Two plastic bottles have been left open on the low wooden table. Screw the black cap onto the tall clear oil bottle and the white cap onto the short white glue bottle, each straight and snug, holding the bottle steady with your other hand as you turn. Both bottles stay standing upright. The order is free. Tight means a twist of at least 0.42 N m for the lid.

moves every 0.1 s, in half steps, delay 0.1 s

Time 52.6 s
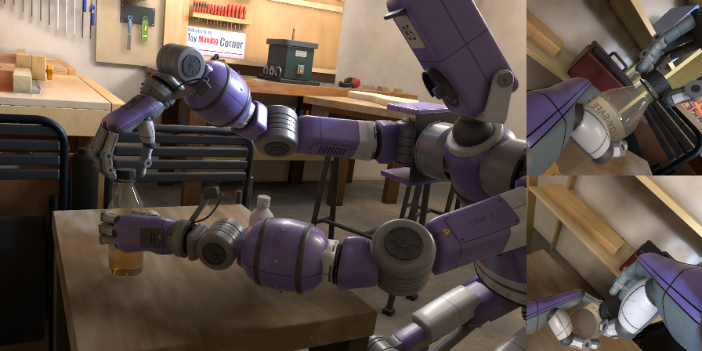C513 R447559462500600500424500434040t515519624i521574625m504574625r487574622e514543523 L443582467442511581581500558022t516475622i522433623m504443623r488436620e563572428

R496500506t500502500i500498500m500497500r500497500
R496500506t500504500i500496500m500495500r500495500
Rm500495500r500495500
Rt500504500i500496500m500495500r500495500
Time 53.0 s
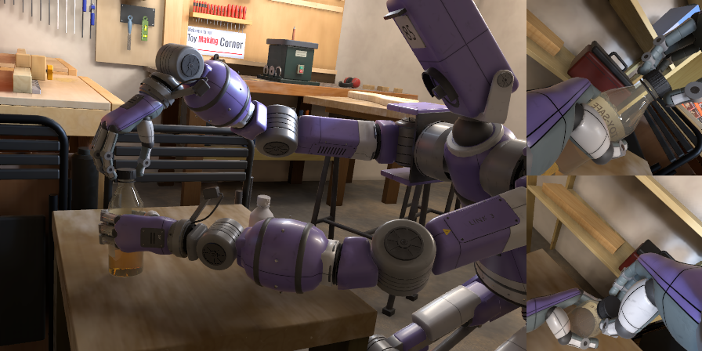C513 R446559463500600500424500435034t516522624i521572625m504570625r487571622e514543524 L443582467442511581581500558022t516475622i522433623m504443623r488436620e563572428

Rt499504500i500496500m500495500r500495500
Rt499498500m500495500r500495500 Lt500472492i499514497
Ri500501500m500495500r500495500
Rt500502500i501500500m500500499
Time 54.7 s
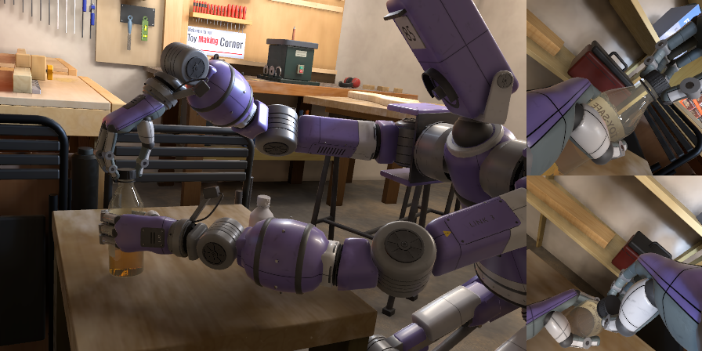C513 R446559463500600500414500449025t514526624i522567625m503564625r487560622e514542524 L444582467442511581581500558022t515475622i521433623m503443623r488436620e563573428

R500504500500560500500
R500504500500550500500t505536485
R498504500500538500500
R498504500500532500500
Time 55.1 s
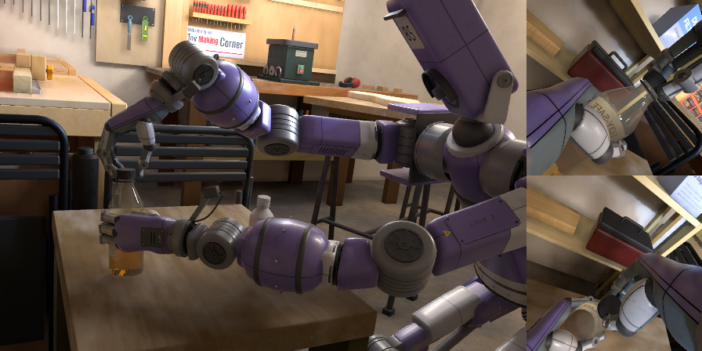C513 R447559463500600500401500483025t513526624i522567625m504564626r487560622e514542520 L444582468442511581581500558022t515475622i521433623m503443623r488436620e563573428

R498504500500526500500
R498504500500522500500
R498504500500514500500t509536486m500486494
hold
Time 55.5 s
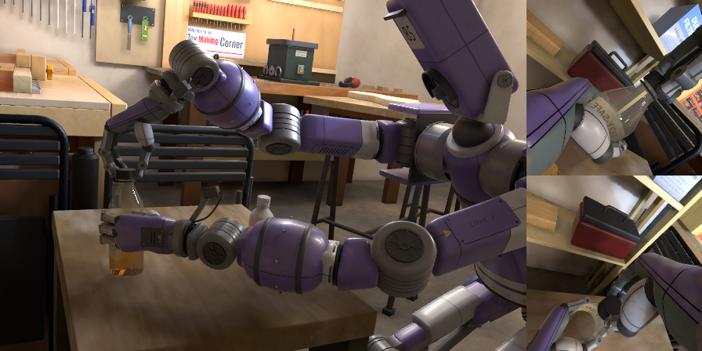C513 R447559463500600500400500505024t510526624i522566625m504565626r487560622e514541516 L444582468442511581581500558022t515475622i521433624m503443623r488436620e563573427

hold
R498504500500516502500t511536485
R500504500500528502500
R500504500500522500500
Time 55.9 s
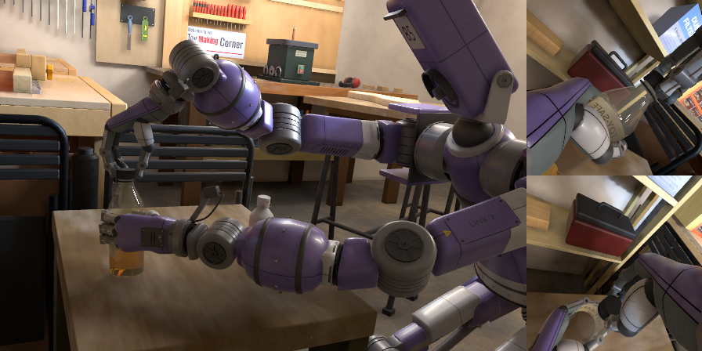C513 R447559463499600500401500513024t510526624i522566625m503565626r487560622e515540515 L444582468442511581582500558022t515475622i521432624m503443623r488436620e563573427

Rt513536485
hold
Rt515536485
R498504500502504500500 Lt501473493m501509496
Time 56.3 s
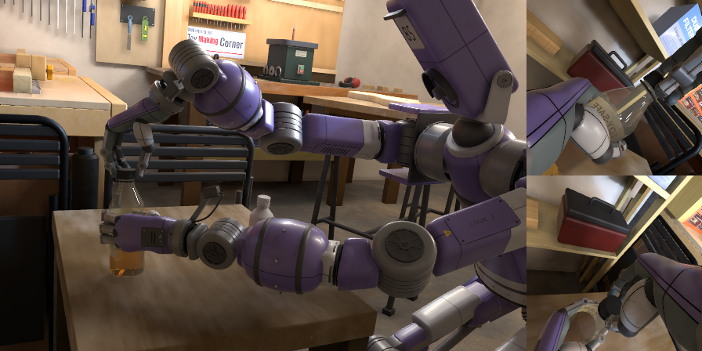C513 R447559463500600500402500519024t510527624i522566625m503565626r487560622e515540513 L444582468443511581582500558022t515475622i521432624m503443623r488436620e564573427

R498504500500518500500
R498504500500528500500
R498502500500522502500t516536485
hold
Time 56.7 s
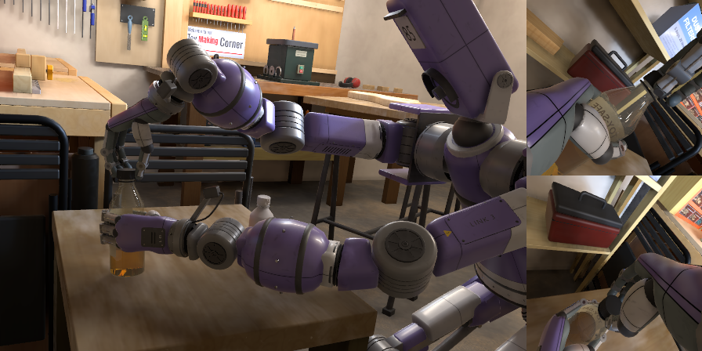C513 R447559463500600500405500530024t509527624i522566625m504565626r487560622e516539510 L444582468443511581582499557022t515475622i521432624m504443623r488436620e564573427

R498504500500504500500
Rt518536484i498479492
hold
R496502500500504502500
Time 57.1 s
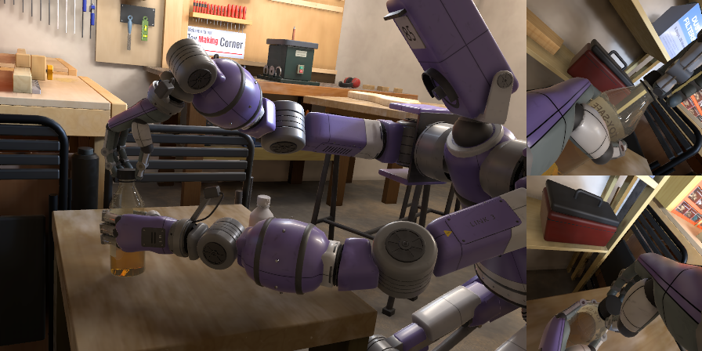C513 R447559463500600500405500532024t510527624i523566625m504564626r487560622e516538509 L444582468443511581582499557022t515475622i521432624m504443623r488436620e564573427

R498502500500516502500
R498504500500526500500t519536484m501486494
R498504500500520500500
hold
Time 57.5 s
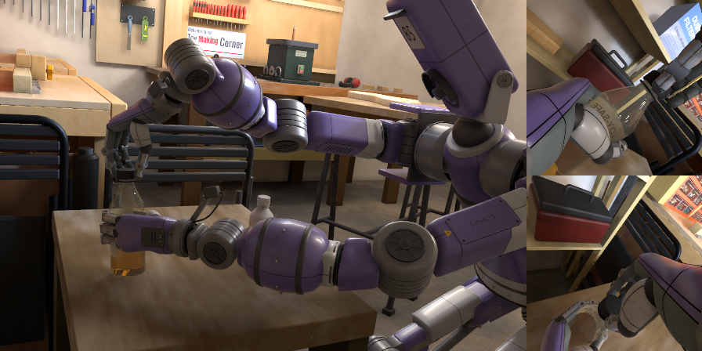C513 R447559463500600500409500542023t510527623i523566625m504565626r487560622e517537506 L444582468443511582582499557022t515475622i521432624m504443623r488436620e564573427

hold
hold
R496504500500510502500
R496504500500514502500
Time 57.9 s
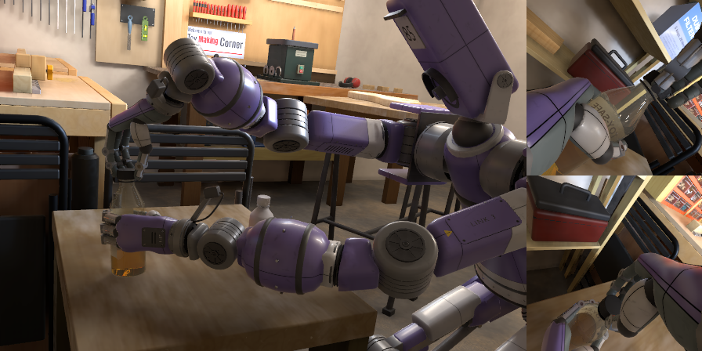C513 R447559463500600500410500543023t510527623i523566625m504564626r487560622e517537505 L444582468443511582582499557022t515475622i521432624m504443623r488437620e564573426

R498502500502512500500t520537484i497478492
hold
hold
hold
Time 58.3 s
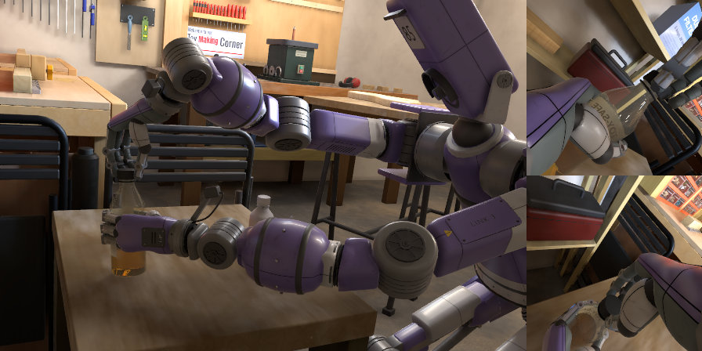C513 R447559463500600500412500548023t510527623i523566625m504565626r487560622e518535503 L444582468444511582582499557022t515475622i521432624m504443623r488437619e564573426

R498504500500492502500t512520495i498489497m500492497
R498504500500484502500t500501500i500499500m500499500e491506528
R496504502500478500500t500499500i500501500m500501500r500501500
R498504500500476500500t501499500i500502500m500502500r500502500 Lt500479495i499511497m501507497r500503499
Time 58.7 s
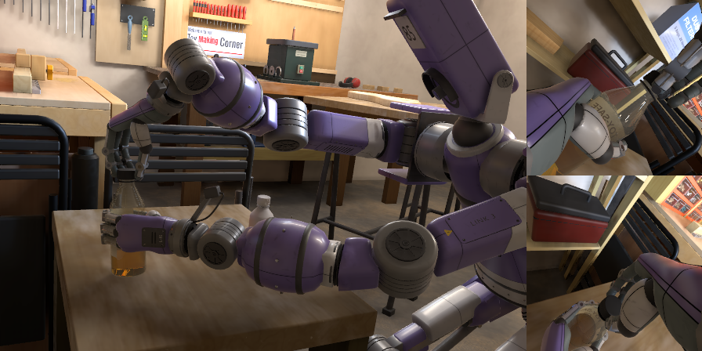C513 R447559463499600500409499542025t509526624i523566625m504565626r487560622e517536506 L444582468443511582582499557022t515475622i521432624m504444623r488437619e564572426

R500504500500480500500t501499500i500502500m500502500r500503500 Lt500493498i500504499m500502499r500501500
R500500500500488500500t501498500i500502500m500503500r500504500 Lt500500499i500499500m500499500r500499500
R500482500500494500500t503492500i499509500m500508500r500511500 Lt500501500i500498501r500498500
R502460500t504492500i498510499m500509499r500511500 Li500498500m500498500r500498500
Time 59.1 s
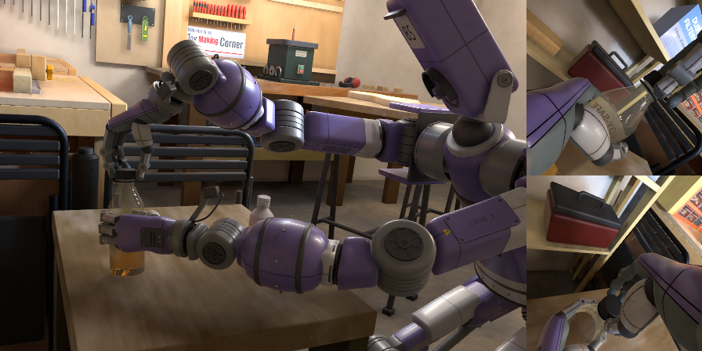C513 R447559463499600501404499529030t510523624i524569626m504567626r487563622e516538511 L444582468442511581581500558026t516478622i521432623m504443623r488436620e563573428

R510438504t504495500i498507499r500511500 Lt499500500i500498500m500497500r500497500
R518426507i499501500 Lt499503501i500495501m500492501r500492501
R524420509 Lt499511501i500486501m500478501r500486502
R526424511 Lt499519502i500478501m500475502r500484502
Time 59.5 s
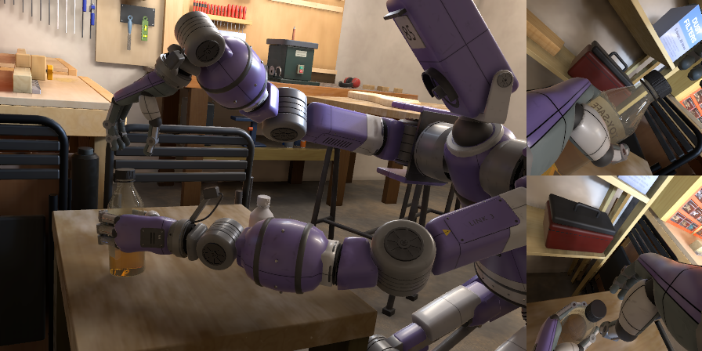C513 R449545464499600500404499528045t514517624i522577625m504576625r487576622e516531510 L443582467442511581581500558036t516482623i521426624m504437624r488430620e563573428

R522438511 Lt499522501i500476500m500480502r500482501
R516454507t501501501 Lt500518500i500481500m500479501r500482500
R508476504500500498500 Lt500516497i500492500r500485500
Lt500511496i500501500r500490500
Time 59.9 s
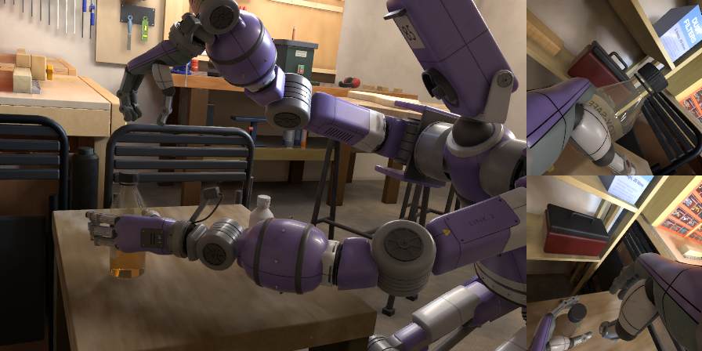C513 R453533466499600500404499528045t515517624i522577625m504576625r487577622e518524510 L443582467442510581581500558089t515507624i521397625m503407626r487407622e563573428

R500500500 Lt500507497
R500500500 Lt500502499
Lt501498501
L502500498t500495503
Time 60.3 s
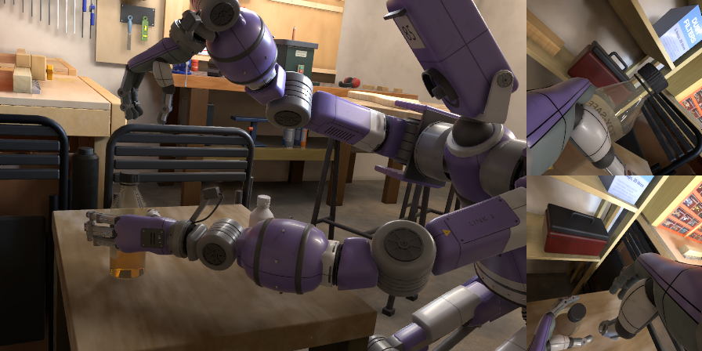C513 R454533466500600500404500528044t515518625i522577625m504576625r487577622e518524509 L443582467442510581581500558096t515515621i521401625m503401626r487400622e563573428

L510498488t500495502
L521496471t500495502e521528467
L532492451
L540490441t500497501
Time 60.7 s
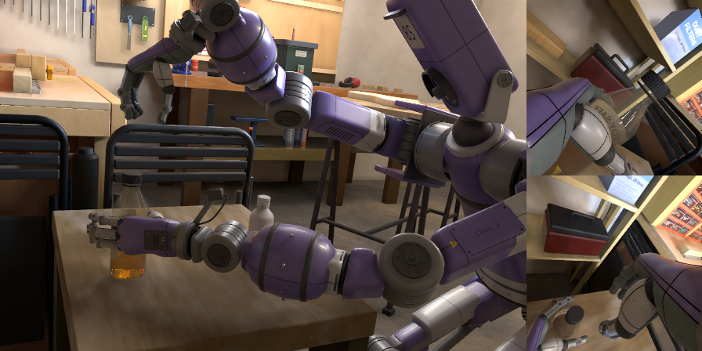C513 R453533466500600500404500528044t515518625i522577625m504576625r487577622e518524509 L446581463442511581581500559093t515509624i521401625m503401626r487400622e566576425

L546484440t500497500
L546476442
L542468443t500499500e536506435
L538464447e532494437
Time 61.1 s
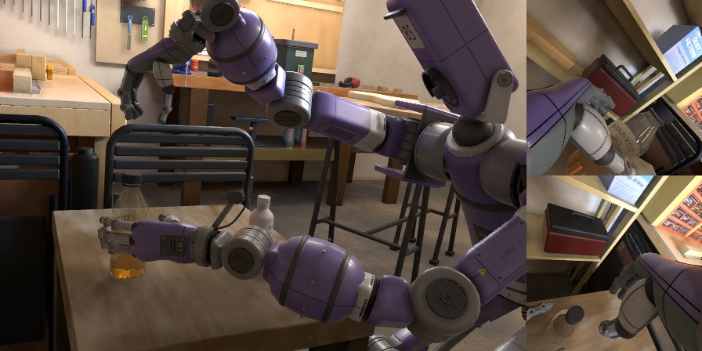C513 R454533466500600500404500528044t515518625i522577625m504576625r487577622e518524510 L456577451442511581581500559090t515506624i521401625m503401626r487400622e575583413

L531470459e526494453
L523476471e519498473
L511488484e510502488
hold
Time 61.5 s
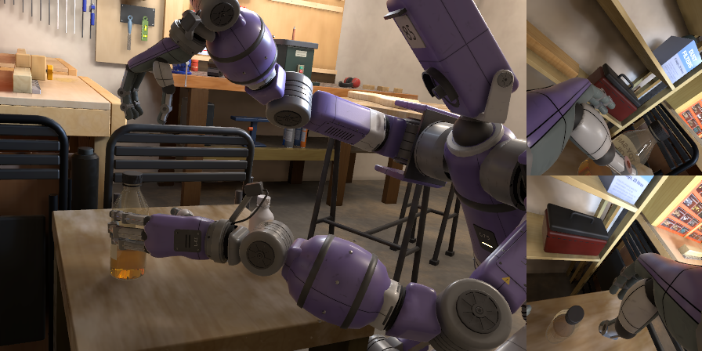C513 R454533466500600500404500528044t515518625i522577625m504576625r487577622e518524510 L461571442442510581581500559090t515506624i521401625m503401626r487400622e580583403

L500500500
hold
hold
hold
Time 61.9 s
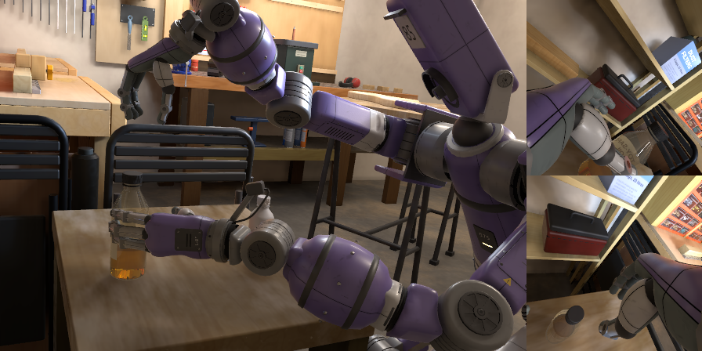C513 R454533466500600500404500528044t515518625i522577625m504576625r487577622e518524509 L462571442442510581581500558090t515506624i521401625m503401626r487400622e581583402

hold
hold
hold
hold
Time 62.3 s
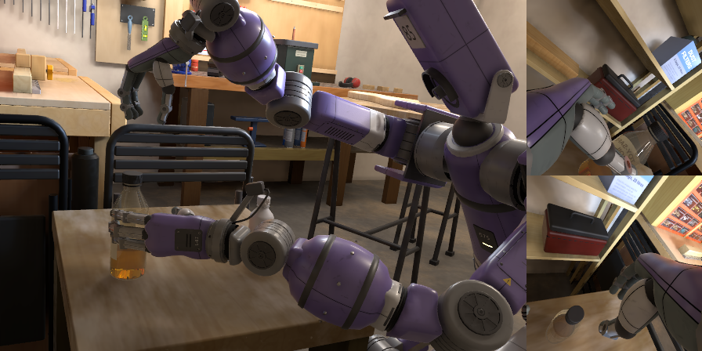C513 R454533466500600500404500528044t515518625i522577625m504576625r487577622e518524509 L462571442442510581581500558090t515506624i521401625m503401626r487400622e581583402

hold
hold
hold
hold
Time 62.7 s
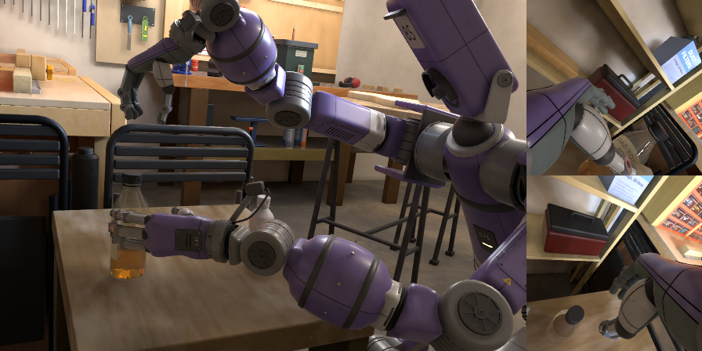C513 R454533466500600500404500528044t515518625i522577625m504576625r487577622e518524509 L462571442442510581581500558090t515506624i521401625m503401626r487400622e581583402

done
